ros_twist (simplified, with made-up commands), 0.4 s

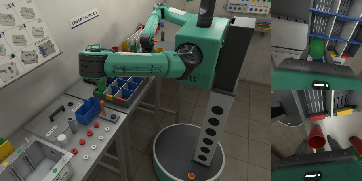R 395 -72 939, 1 -21 -98, 100 4 0, 74. L 552 278 957, -1 0 -100, -100 -5 1, 48. Base. Camera -105 993 1618, 40 -68 -61, -88 -48 -4

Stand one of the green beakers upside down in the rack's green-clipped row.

right_twist: {linear: {x: -0.001, y: -0.001, z: -0.001}, angular: {x: 0.00, y: 0.00, z: 0.00}}
right_gripper: {position: 0.074}
left_twist: {linear: {x: 0.000, y: 0.000, z: -0.043}, angular: {x: 0.00, y: 0.00, z: 0.00}}
left_gripper: {position: 0.038}
cmd_vel: {linear: {x: 0.000, y: 0.000}, angular: {z: 0.000}}
